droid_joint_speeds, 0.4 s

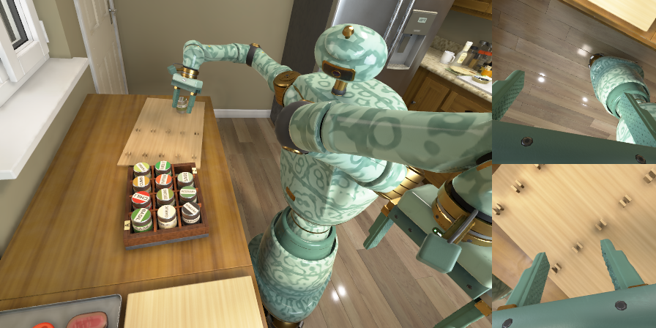R joints 80 96 -62 113 -104 88 -47, 440 -446 129, 30 23 -93, 62 -78 0, 61. L joints 126 -14 64 102 -4 149 18, 348 452 338, 0 0 -100, 0 -100 0, 110. Torso joints 241. Base. Camera 651 509 649, -39 -68 -63, -91 40 13

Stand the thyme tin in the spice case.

[-0.13, 0.21, -0.01, -0.62, 0.26, 0.08, -0.87, 0.45, 0.00, 0.00, 0.00, 0.00, 0.00, 0.00, 0.00, 0.00, 0.000, 0.000, 0.000, 0.000]
